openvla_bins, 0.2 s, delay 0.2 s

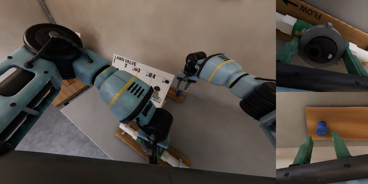R 304 -33 638, 0 67 74, -93 -28 26, 40. L 57 232 420, -1 67 74, -92 -29 25, 86. Base. Head 5 48. Camera 554, 0 -67 -74

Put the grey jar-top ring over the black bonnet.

128 128 128 128 128 128 93 127 128 128 129 184 190 178 128 128 128 128 128
